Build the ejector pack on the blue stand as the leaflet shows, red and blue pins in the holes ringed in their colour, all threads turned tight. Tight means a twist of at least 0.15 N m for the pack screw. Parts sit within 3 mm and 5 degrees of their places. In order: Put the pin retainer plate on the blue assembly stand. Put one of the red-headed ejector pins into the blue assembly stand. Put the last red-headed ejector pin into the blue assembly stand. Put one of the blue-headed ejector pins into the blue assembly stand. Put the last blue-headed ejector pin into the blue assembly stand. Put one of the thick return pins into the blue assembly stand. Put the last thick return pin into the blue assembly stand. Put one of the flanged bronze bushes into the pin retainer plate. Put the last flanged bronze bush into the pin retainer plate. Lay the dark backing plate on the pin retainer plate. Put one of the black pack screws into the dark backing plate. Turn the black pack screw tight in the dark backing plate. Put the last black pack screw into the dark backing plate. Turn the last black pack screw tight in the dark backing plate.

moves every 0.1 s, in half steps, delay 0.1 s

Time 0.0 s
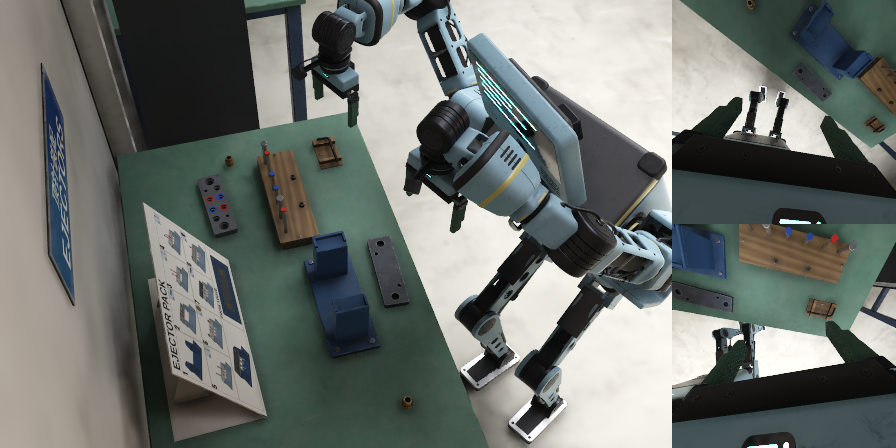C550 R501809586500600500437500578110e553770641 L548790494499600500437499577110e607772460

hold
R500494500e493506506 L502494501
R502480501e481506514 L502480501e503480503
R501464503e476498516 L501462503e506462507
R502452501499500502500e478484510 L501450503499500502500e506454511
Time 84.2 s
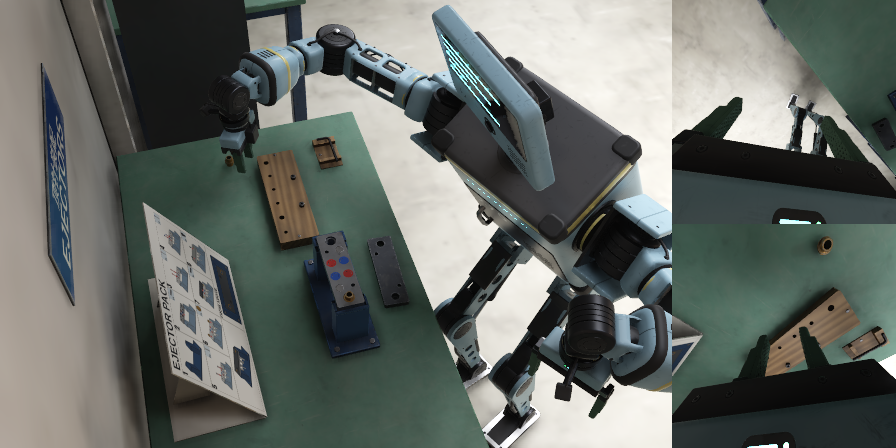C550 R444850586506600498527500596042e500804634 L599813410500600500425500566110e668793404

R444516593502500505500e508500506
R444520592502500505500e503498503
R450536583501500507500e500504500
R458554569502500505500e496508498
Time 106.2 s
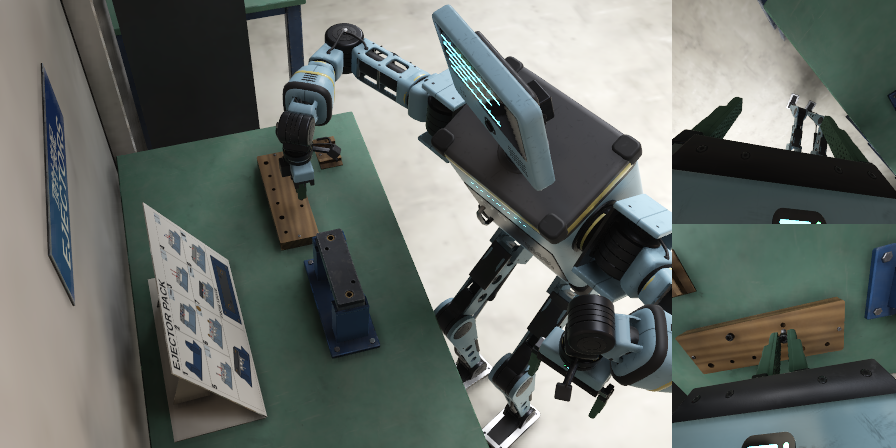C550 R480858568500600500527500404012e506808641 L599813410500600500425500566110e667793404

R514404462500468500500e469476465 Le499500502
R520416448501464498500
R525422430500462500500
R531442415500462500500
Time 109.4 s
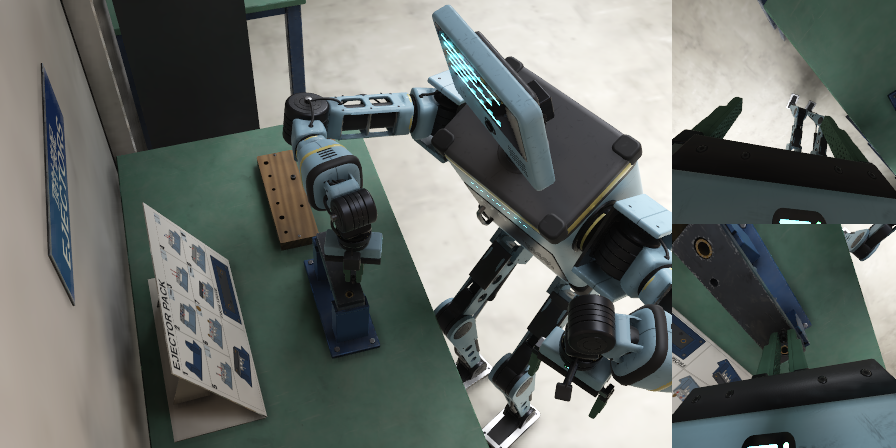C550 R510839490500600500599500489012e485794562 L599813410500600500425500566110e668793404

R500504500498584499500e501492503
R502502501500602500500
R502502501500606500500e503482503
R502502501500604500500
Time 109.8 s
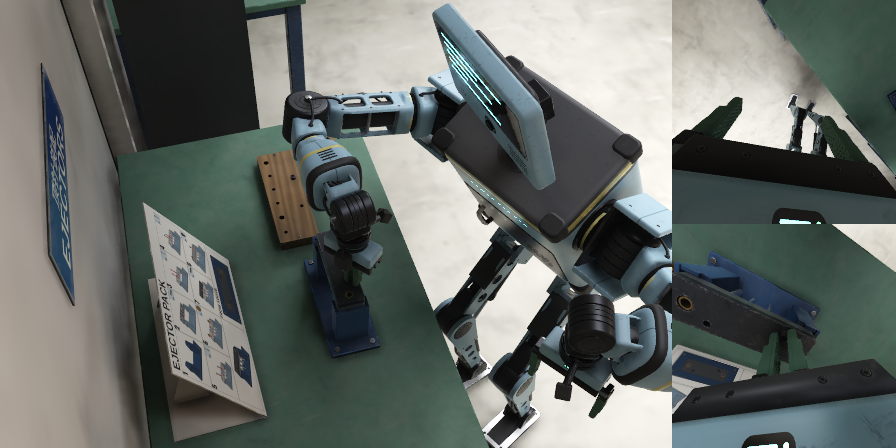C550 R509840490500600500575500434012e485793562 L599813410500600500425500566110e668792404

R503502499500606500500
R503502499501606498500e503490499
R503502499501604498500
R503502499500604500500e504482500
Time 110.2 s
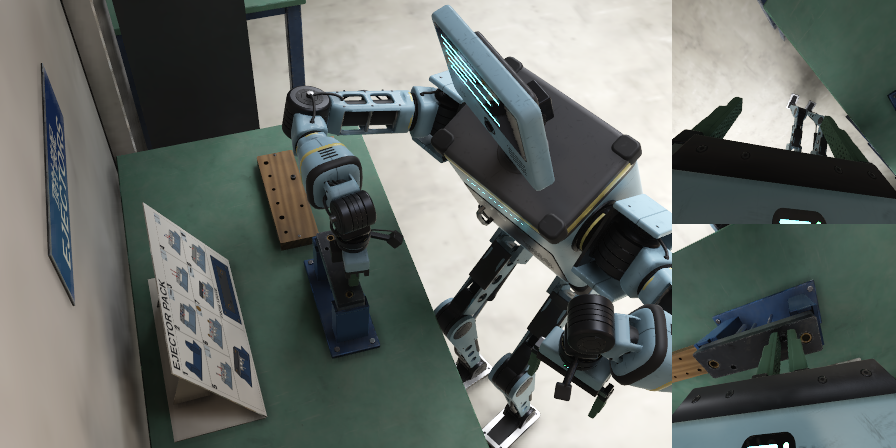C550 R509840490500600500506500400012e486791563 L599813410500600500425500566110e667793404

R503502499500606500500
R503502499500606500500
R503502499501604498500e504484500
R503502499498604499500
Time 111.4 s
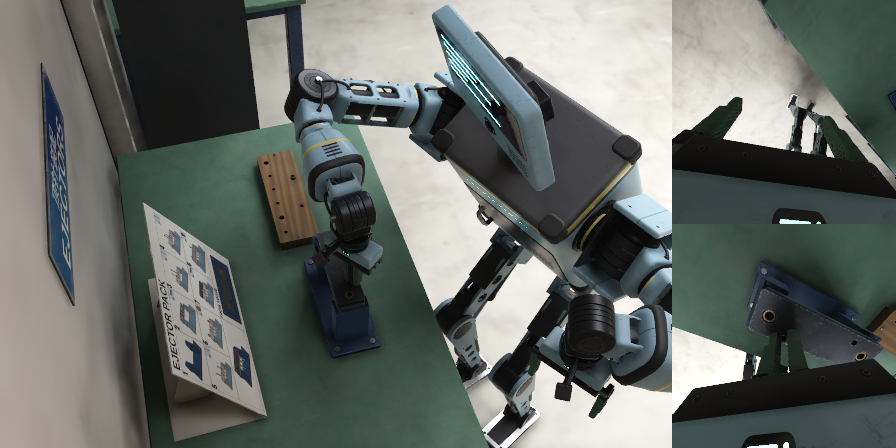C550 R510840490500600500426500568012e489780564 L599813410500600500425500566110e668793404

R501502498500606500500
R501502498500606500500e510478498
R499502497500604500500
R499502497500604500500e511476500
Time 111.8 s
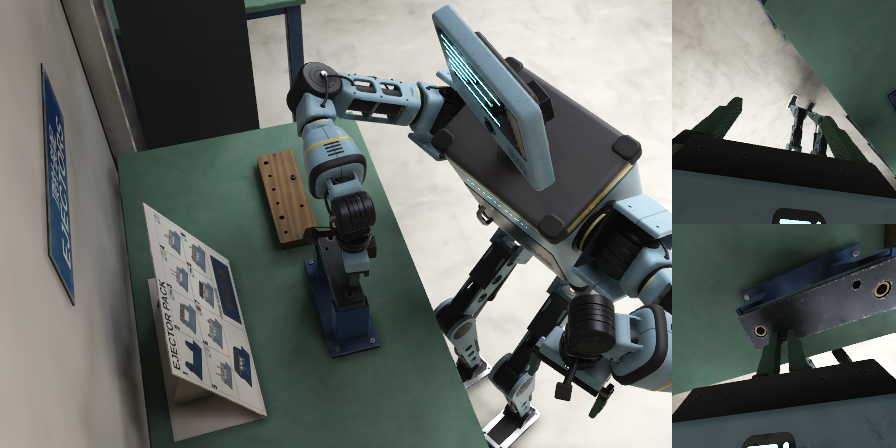C550 R510840490500600500497500600012e490776564 L599812410500600500425500566110e667793404

R501502498499606502500
R500502500499606502500
R500502500500598500510e513476499
R500502500500562500508
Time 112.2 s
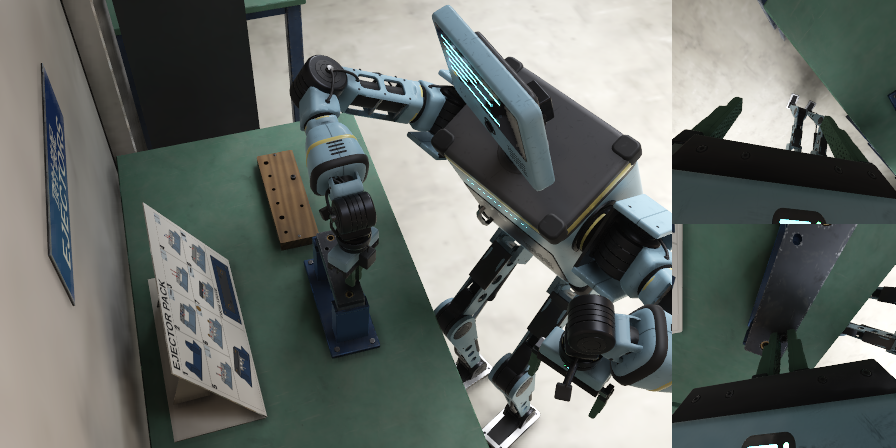C550 R510840490500600500568500573012e493771563 L599813410500600500425500566110e667793404

R500502500500522500500
hold
R498498499500492500500
R500498500500454500500
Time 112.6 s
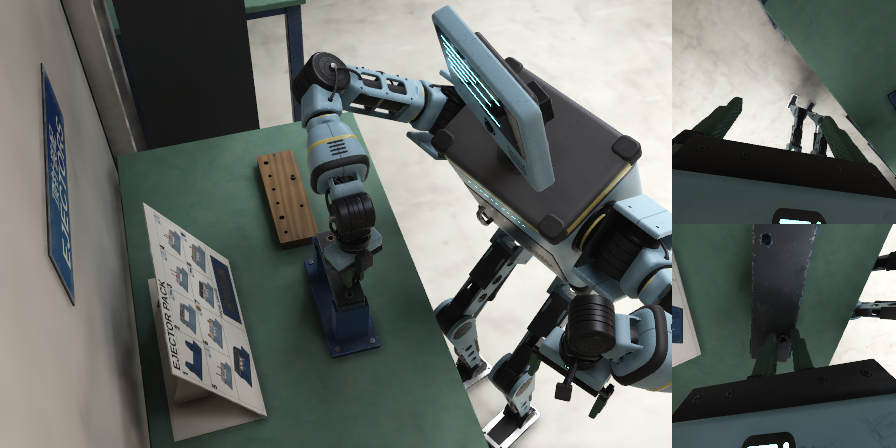C550 R510841490500600500580500560020e494769563 L599813410500600500425500566110e667793404

R500500500500412500500
R500502500500392500500e486524503
R500500500500388500500
R500498500498390499500e490520502
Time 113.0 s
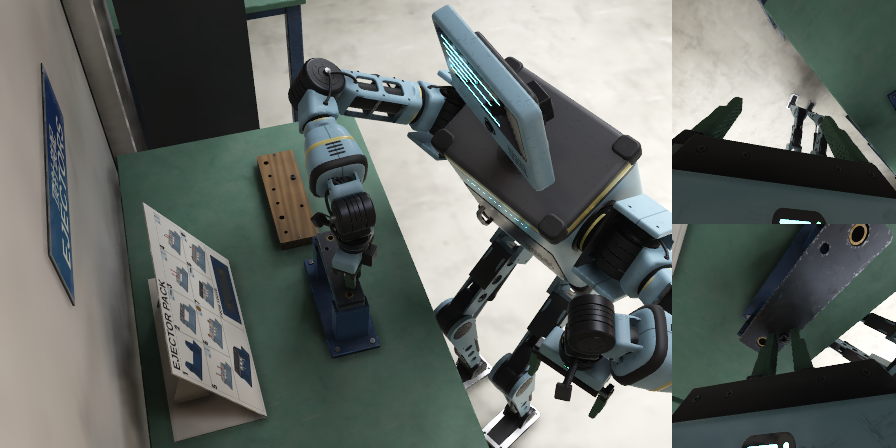C550 R510841490500600500528500596020e492773563 L599813410500600500425500566110e667793404

R500502500500388500500
R500500500500388500500
R500500500500388500500e492520499
R498500499500388500500
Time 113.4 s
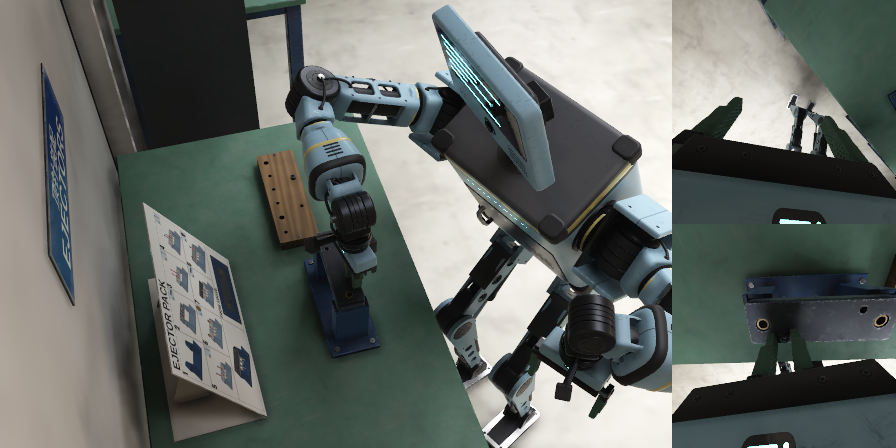C550 R510840490500600500448500585020e489778564 L599813409500600500425500566110e668793404

R500500500500388500500
R500500500500390500500e493520501
R500500500500388500500
R500500500500388500500e496514498
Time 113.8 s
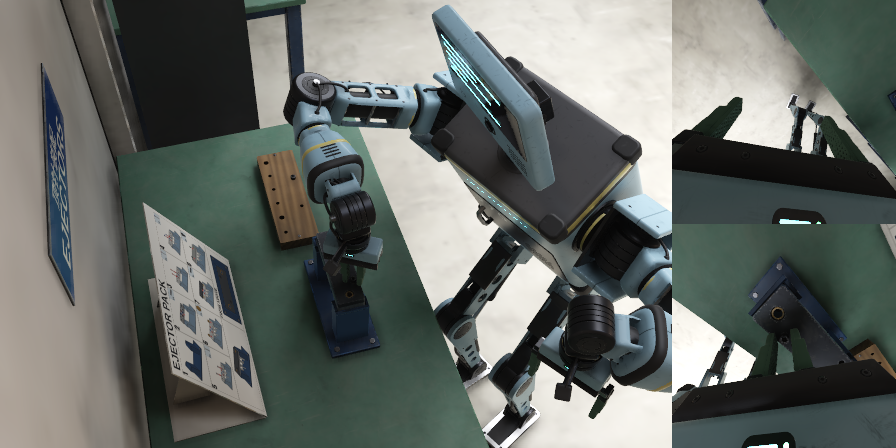C550 R510840490500600500402500518020e488782564 L599813409500600500425500566110e668793404

R500500500500388500500
R500498500500390500500
R500500500500388500500e496514500
R500502500500388500500
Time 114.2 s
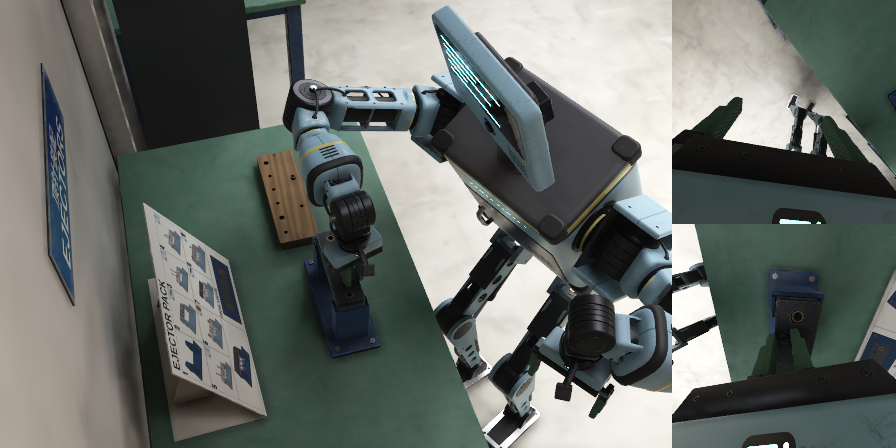C550 R510840490501600500420500439020e487787563 L599813410500600500425500566110e667793404

R500500500499388502500
R500500500500388500500e496516498
R500500500500388500500
R500500500500388500500e497510501
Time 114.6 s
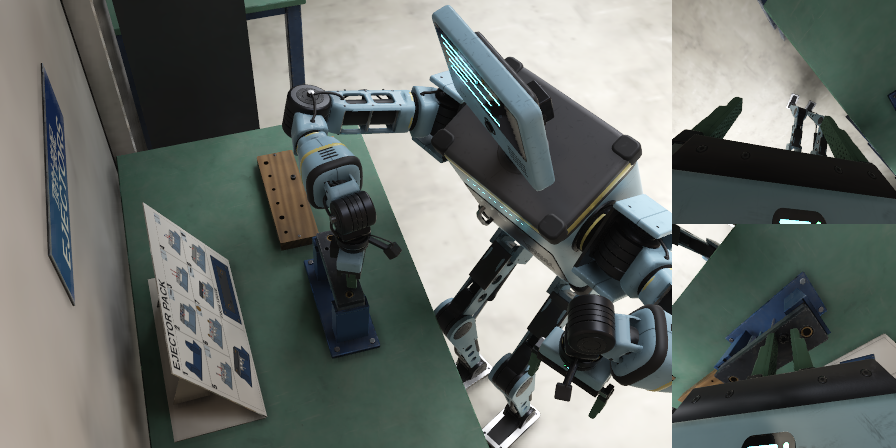C550 R510840490500600500492500400020e486790563 L599813410500600500425500566110e667793404

R500500500500388500500
R500498500500388500500
R500500500498390499500e497512501
R500502500498390499500
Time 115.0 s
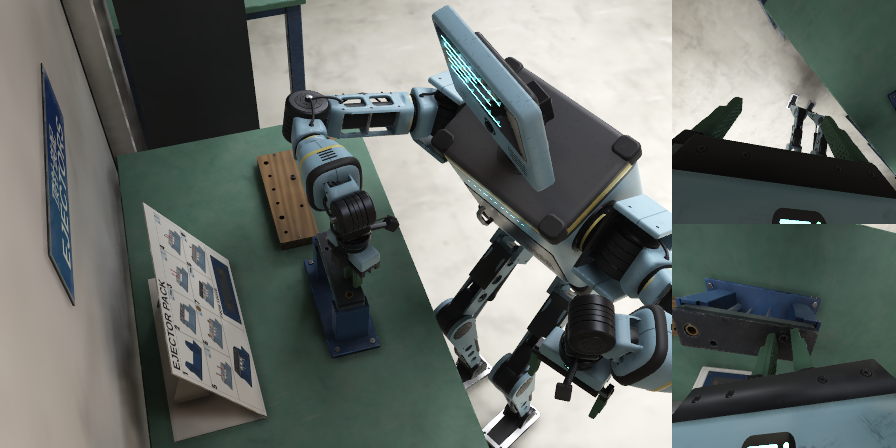C550 R510840490500600500569500428020e485793562 L599813409500600500425500566110e667793404

R500500500500390500500
R500500500500388500500e499510497
R501500498500396500500
R500500500499434502500
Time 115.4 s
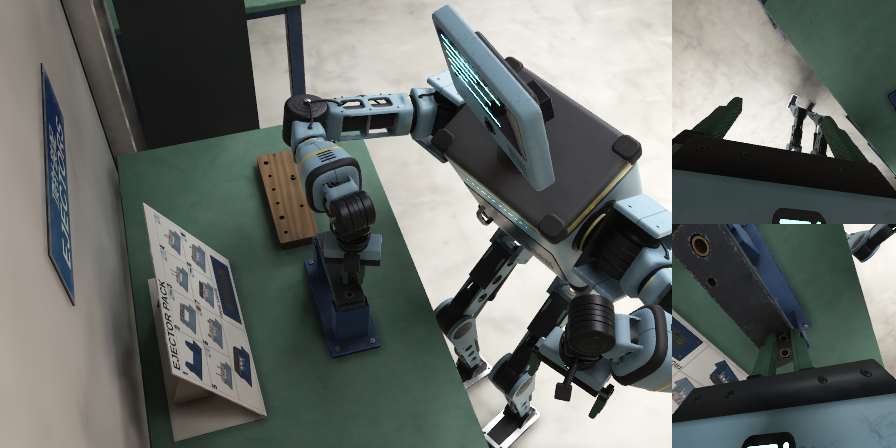C550 R510840490500600500600500501020e485795562 L599813409500600500425500566110e668793404

R500500500500476500500
hold
hold
R500502500500500500481
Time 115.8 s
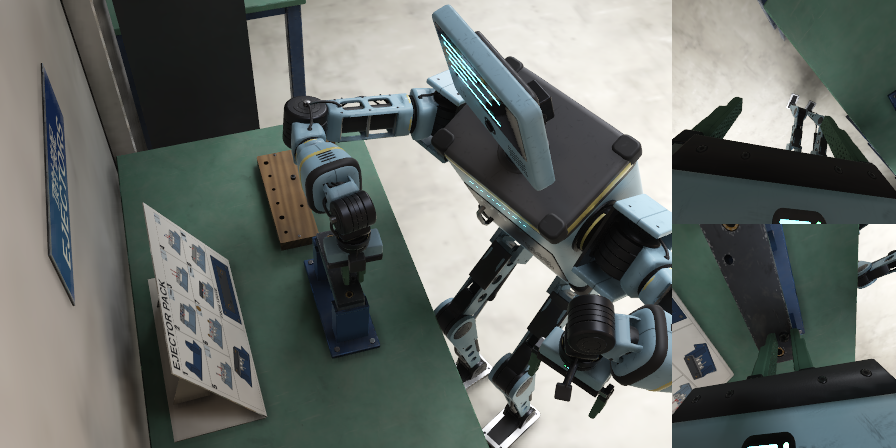C550 R510840490500600500598500521020e485796562 L599813410500600500425500566110e668793404

hold
R500500500
hold
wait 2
R500500500500548500500e499490502
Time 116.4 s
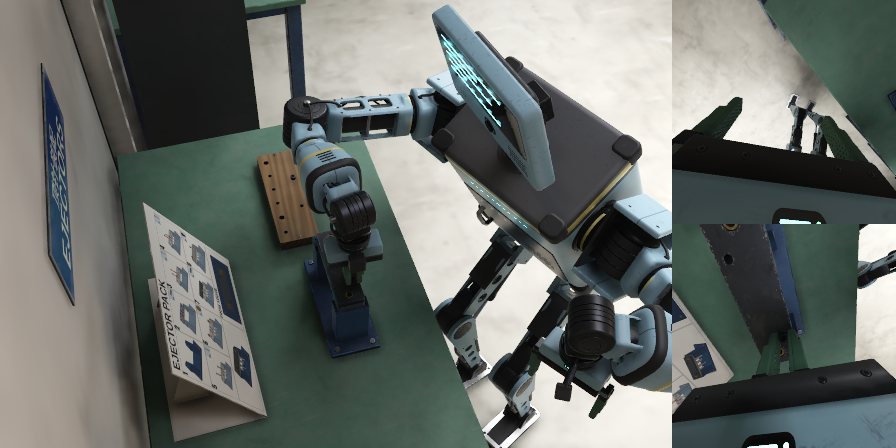C550 R510840490500600500598500521012e485796562 L599813409500600500425500566110e668793404

R500500500500594500500
R502500501500610500500
R502500501500610500500e502488501
R502500501500610500500
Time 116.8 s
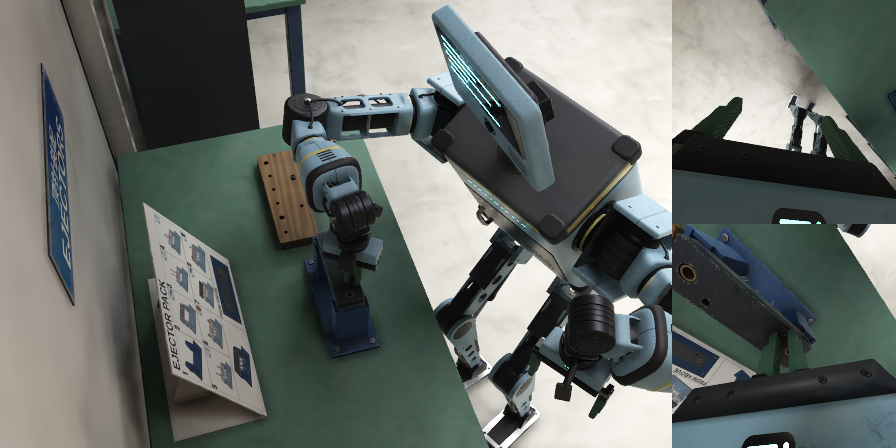C550 R509840490500600500590500457012e485795562 L599813409500600500425500566110e667793404

R502500501500610500500e503482503
R502500501500612500500
R503500499500610500500
R503500499501610498500e504482502
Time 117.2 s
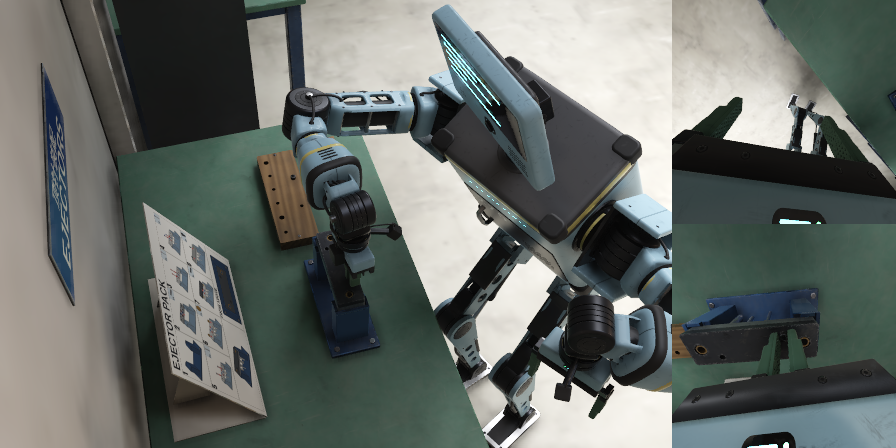C550 R509840490500600500529500404012e485792563 L599813410500600500425500566110e668793404

R503500499501612498500
R503500499500612500500
R503500499500612500500e504484500
R503500497501612498500
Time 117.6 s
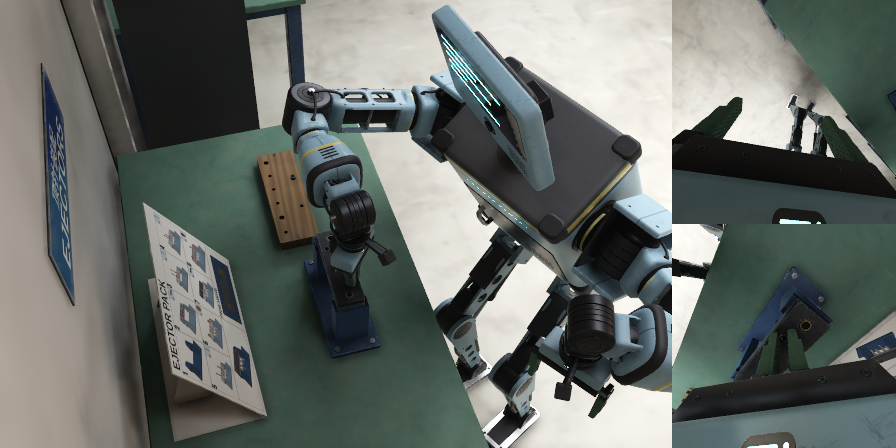C550 R509840490500600500448500415012e486789563 L599813410500600500425500566110e667793404

R503500497500610500500e504484502
R503500497500610500500
R502500496500612500500e507478499
R502500496498612499500
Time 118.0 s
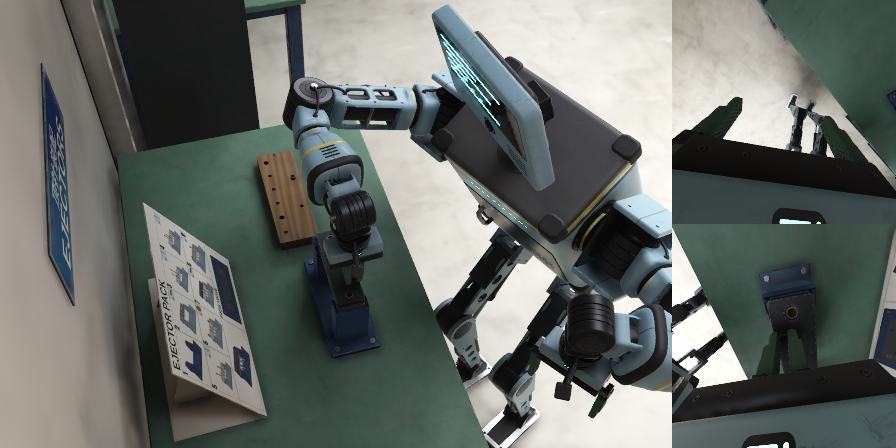C550 R510840490500600500402500481012e487785563 L599813410500600500425500566110e667793404

R502500496498612499500
R502500496500610500500e506482502
R502500496500612500500
R500500496500610500500e508478501
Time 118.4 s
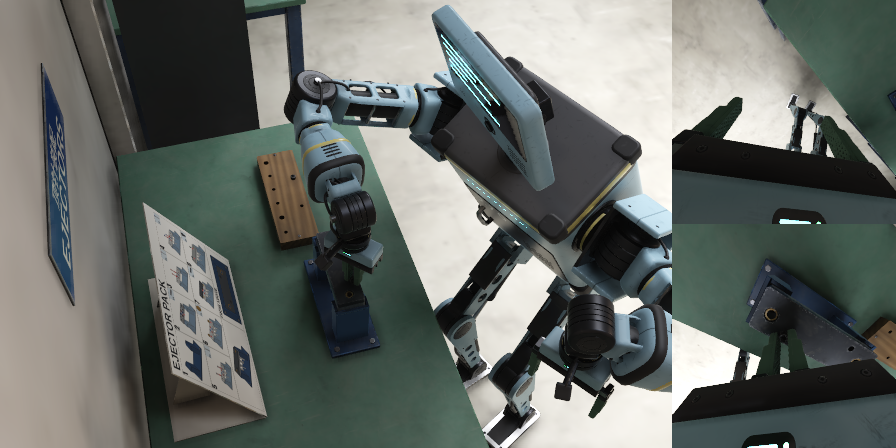C550 R510840490500600500420500560012e488781564 L599813410500600500425500566110e668793404

R499500497500610500500
R499502497499612502500e509478499
R499502497499612502500
R499502497500610500500e512474498
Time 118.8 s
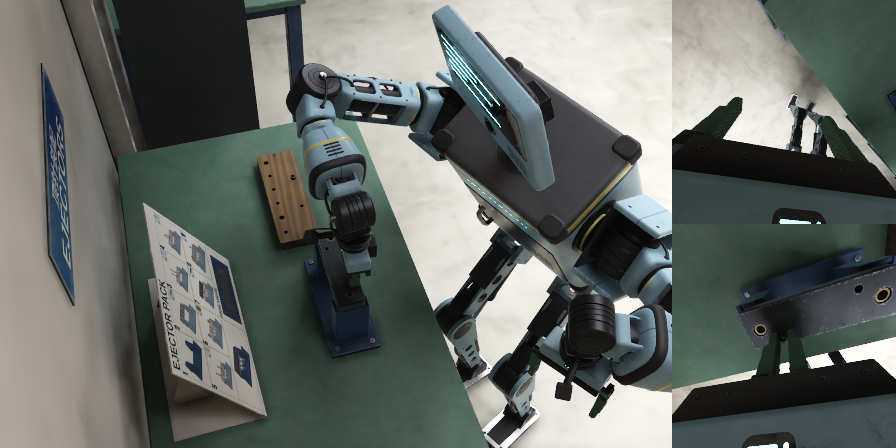C550 R510840490500600500492500600012e490777564 L599812410500600500425500566110e667793404

R498502499500612500500
R498502499499612502500
R498502499499602502510e514474497
R500502500500566500507
